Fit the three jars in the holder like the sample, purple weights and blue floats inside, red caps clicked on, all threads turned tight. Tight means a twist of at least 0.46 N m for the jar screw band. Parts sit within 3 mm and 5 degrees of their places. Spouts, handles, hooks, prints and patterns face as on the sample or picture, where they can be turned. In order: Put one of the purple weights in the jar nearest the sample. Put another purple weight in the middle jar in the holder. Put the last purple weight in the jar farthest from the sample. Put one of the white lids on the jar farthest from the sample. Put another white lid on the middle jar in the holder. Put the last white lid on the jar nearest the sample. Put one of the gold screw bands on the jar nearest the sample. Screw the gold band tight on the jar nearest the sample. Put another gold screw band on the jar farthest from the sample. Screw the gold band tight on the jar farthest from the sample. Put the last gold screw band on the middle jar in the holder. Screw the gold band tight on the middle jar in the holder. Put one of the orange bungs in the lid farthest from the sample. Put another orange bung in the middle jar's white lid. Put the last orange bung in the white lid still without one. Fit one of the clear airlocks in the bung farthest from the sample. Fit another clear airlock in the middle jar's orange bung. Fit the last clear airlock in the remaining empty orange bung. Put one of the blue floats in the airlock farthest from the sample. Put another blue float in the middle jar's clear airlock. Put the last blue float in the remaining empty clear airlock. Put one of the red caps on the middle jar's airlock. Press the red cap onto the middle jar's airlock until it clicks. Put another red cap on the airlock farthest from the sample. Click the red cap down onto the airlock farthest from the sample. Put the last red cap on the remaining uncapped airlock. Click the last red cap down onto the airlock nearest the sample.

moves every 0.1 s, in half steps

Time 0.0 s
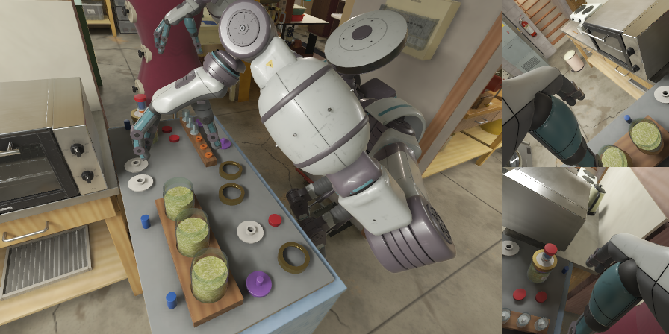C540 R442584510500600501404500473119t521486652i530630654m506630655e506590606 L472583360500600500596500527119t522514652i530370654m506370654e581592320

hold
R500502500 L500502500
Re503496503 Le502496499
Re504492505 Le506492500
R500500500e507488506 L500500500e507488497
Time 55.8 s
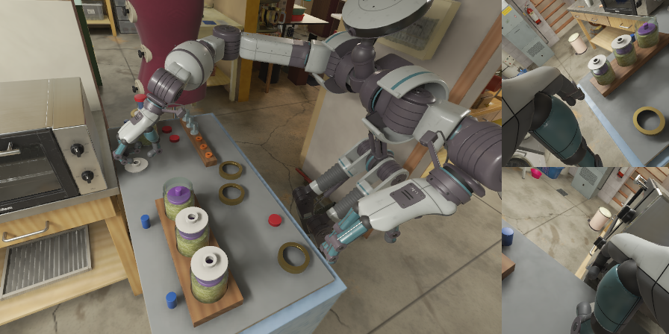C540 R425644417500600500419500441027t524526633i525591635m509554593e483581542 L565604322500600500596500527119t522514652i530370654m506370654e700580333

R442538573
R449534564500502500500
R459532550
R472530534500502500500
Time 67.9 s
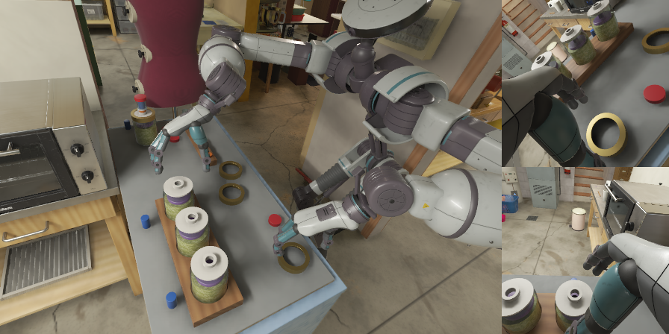C540 R466621386505591460401499484103t521496653i534620654m509620655e483578528 L549643344500600500599500512103t522504653i534381655m509381654e687580325

R508514516473522497500 L485546523500504500500t500498500i500500499m501500500
R510514515473524497500 L492524512i500499500
R510516515474524499500e501536519 L499508503m500498500
R511518513475524501500
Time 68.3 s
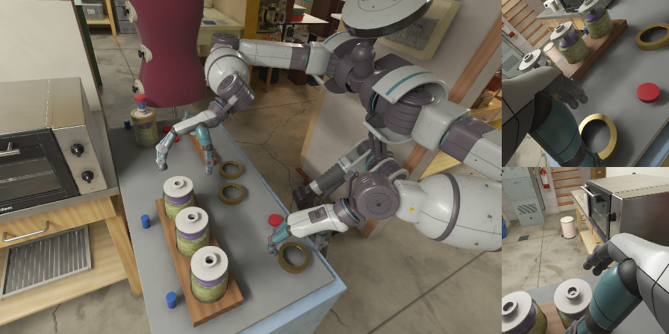C540 R468624389496580440400498504103t521496653i534620654m509620655e483586534 L546649348500600501599500510100t522502653i534381655m509381654e683580323

R511518513475524501500
R511522513475524501500
R509524514474524504500
R511526513474524505500
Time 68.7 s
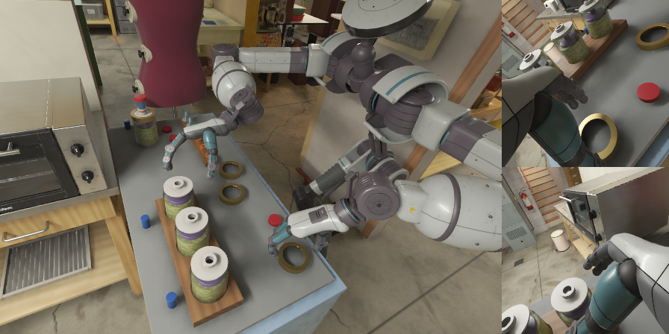C540 R469627391485569429402499520103t521496653i534620654m509620655e484597537 L547649347500600501599500510100t522502653i534382655m509381654e684580323

R513528512475524507500
R512526508479520506500e503518490
R514524503481518507500e492448479
R514524503483516506500e488382462
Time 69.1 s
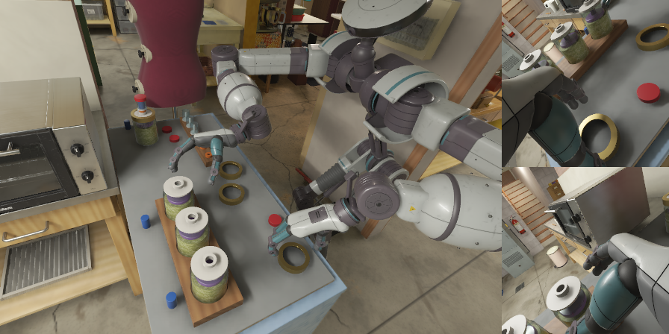C540 R471632393470554422406499535103t521496653i534620654m509620655e484599534 L546649348500600500599500510100t522502653i534382655m509381654e684579323

R513528506483518506500e494350438
R507530508484520508500e504358419
R508534510484520508500e514388407
R510542509482522509500e519426399
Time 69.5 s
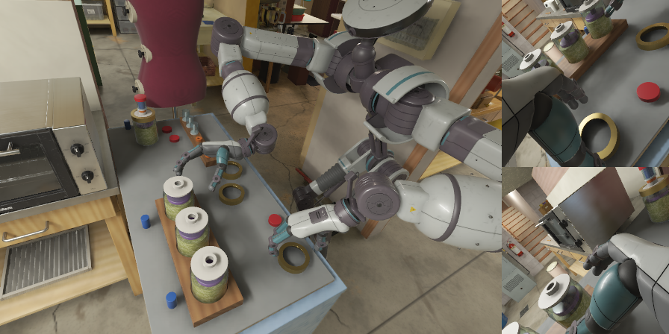C540 R473639396454539420413499549103t521496653i534620654m509620655e484572519 L547649347500600500599500510100t522502653i534382655m509381654e683579323

R507530506486518508500e518462416 L498500501
R503516501 Le500502500
hold
hold
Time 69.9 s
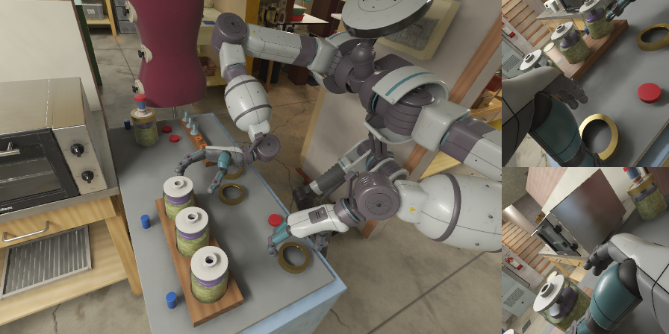C540 R473641396449534421416499554103t521496653i534620654m509620655e487566508 L546649347500600500599500510100t522502653i534382655m509381654e683579323

hold
hold
hold
R501500497 L499500498
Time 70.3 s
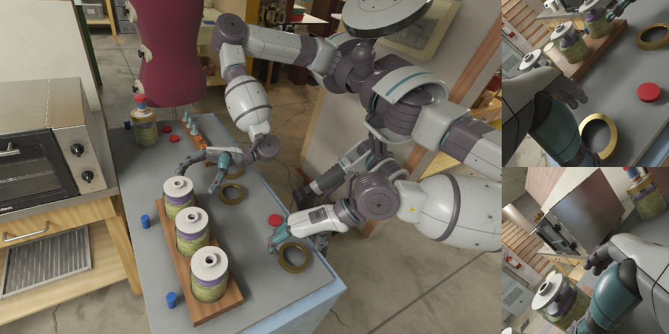C540 R473641396449534421416499554103t521496653i534620654m509620655e487567508 L546649347500600501599500510100t522502653i534382655m509381654e683579323

L499500498
hold
hold
R489508483 L502514499
R477518466 L502530499498502501500
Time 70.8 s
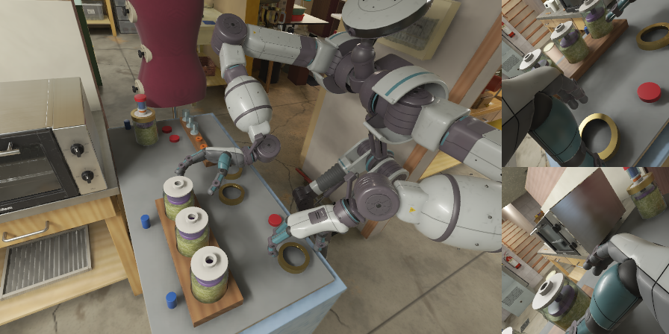C540 R472642395449534421416500554103t521496653i534620654m509620655e487567507 L547650347500600500599500510100t522502653i534382655m509381654e683579323

R466524451 L502540499
R464524445t500502500i500498500m500498500 L500540500t500498500i500501500m500502500
R470520454502500499500t500505500i500495500m500495500 L500534500t500495500i500504500m500505500
R477514466t500505500i500495500 L500524500
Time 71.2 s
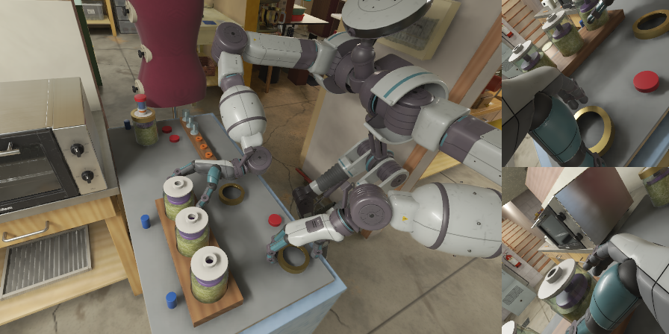C540 R466647385449534421416500554101t521498653i534619655m509619655e488572500 L547657347500600500600500510098t522501653i534382655m509382654e682579322

R488506481t500505500i500495500m500495500 L501512502t499495500i500504500m500505500
Rt500505500i500494500m500495500 Lt499496500i500504500m500505500
Rt500505500i500494500m500495500 Lt500496500i500504500m500505500
Rt500505500i500494500m500495500 Lt500496500i500504500m500505500
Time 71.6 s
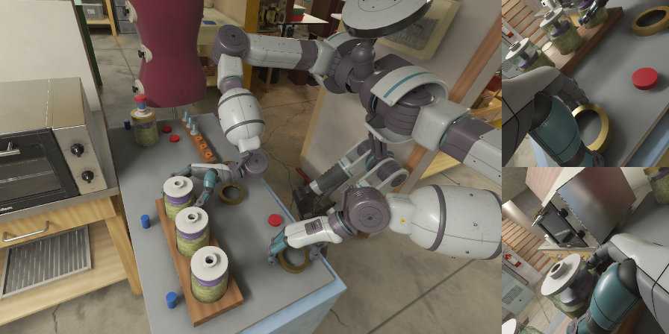C540 R464648382449535421416499554086t521505653i533611654m509612655e488573499 L547660347499600500600501510086t521495653i534388655m509389654e682579322

Rt500505500i500499500m500495500 Lt500496500i500504500m500505500
Rt500499500m500495500 Lt500501500i500504500m500505500
Rt500504500i500497500m500498499 Lt500501500i500499500m501500500
Rt501515500i500491500m500494499 Lt500490500i500503500m500504500
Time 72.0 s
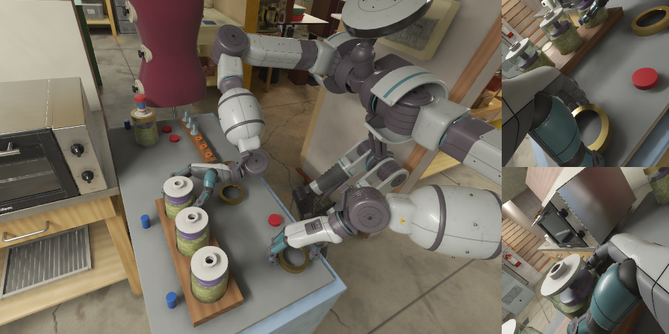C540 R464648382449535421416499554082t521506653i534609654m509608654e488573499 L547660347499600500600501510083t521495653i534391655m509392654e682579322

Rt501526499i499487500m500490499 Lt501478499i499508500m500508499
Rt501528498i499486500m500488499 L500500500t501471498i499513500m500512498
Rt501528498i499485500m500486499 Lt501474498m500513498
Lt501473498i499515500m500515498
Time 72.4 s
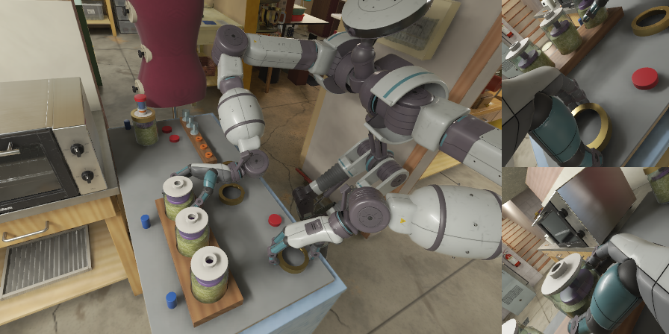C540 R464648382449535421416499554079t521508653i534608654m509608654e488573499 L547660347499600500600501510078t521491653i534392655m509392654e682579322

hold
hold
hold
R500500500
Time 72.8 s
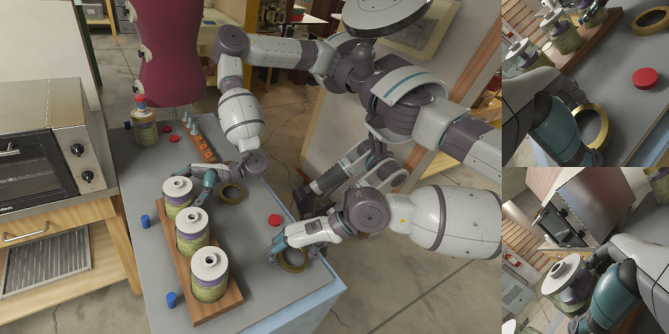C540 R464648382449535421416499554079t521508653i534608655m509608655e488573499 L547660347499600500600501510078t521491653i534393655m509392654e682579322

R501500502
hold
hold
L501486502e507506502
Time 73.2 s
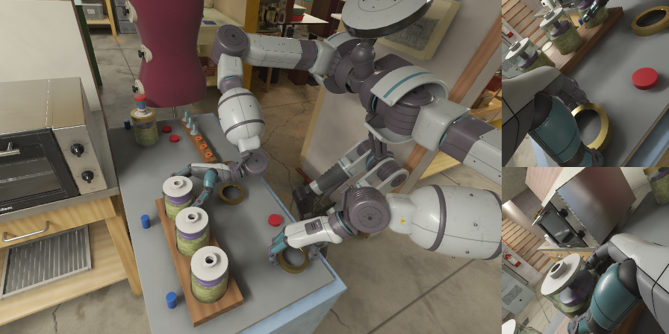C540 R464648382449535421416499554079t521508653i534608655m509608655e488573499 L547660347499600500600501510078t521491653i534393655m509392654e682579322

L501470502
R500500500 L498452501500498500500
L493442503500494500500
L476442509500484500500
